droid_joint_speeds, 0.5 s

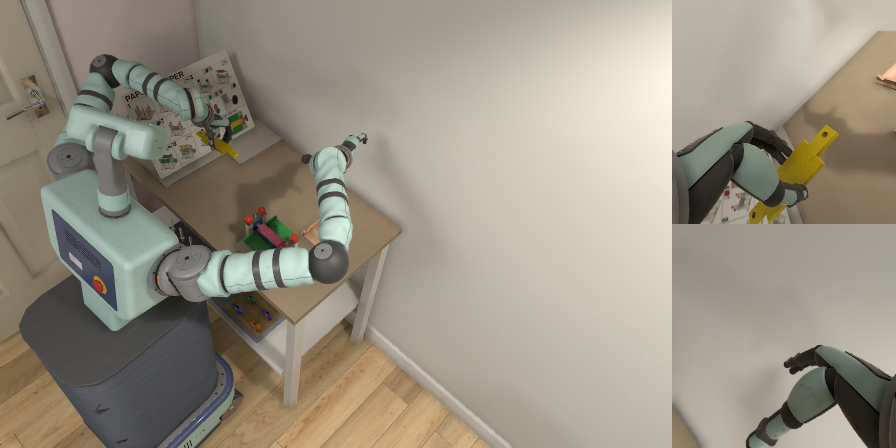R joints 107 81 -84 105 -140 50 -130, 648 -239 313, 47 7 -88, 87 13 48, 81, tips 13 -10 103, 18 89 104, 3 90 105. L joints 105 62 -67 122 114 -113 122, 467 107 247, -9 2 -100, -100 -4 9, 35, tips 12 -13 105, 20 -60 105, 5 -60 106. Torso joints 196. Base. Camera -280 -830 1363, 52 35 -78, 64 -76 9

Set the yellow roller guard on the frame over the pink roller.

[0.00, 0.00, 0.00, 0.00, 0.00, 0.00, 0.00, 0.00, 0.000, 0.000, 0.000, 0.000, 0.000, 0.000, 0.000, 0.000, 0.000, 0.14, -0.63, -0.22, -0.21, -0.08, -0.06, 0.45, 0.75, 0.000, 0.000, 0.000, 0.000, 0.000, 0.000, 0.000, 0.000, 0.000, 0.000, 0.000, 0.000, 0.000]
